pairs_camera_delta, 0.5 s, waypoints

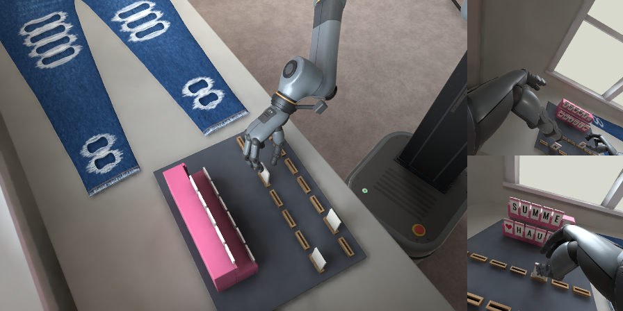R 78 18 959, 8 83 54, -92 28 -29, 22, tips 17 27 123, 25 66 124, 6 66 125, -13 40 67. L 412 90 566, -76 -11 64, 48 -77 43, 96, tips 17 13 122, 29 -106 124, 6 -107 125, -18 -107 121. Camera 946, -4 -51 -86

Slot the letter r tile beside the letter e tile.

R: position x=+1 y=+16 z=+27 grip=-12 thumb thumb_x=+0 thumb_y=+6 thumb_z=+0 index index_x=+0 index_y=-6 index_z=+0 middle middle_x=+0 middle_y=-10 middle_z=+0 ring ring_x=+0 ring_y=+0 ring_z=+0 | L: position x=+0 y=+0 z=+0
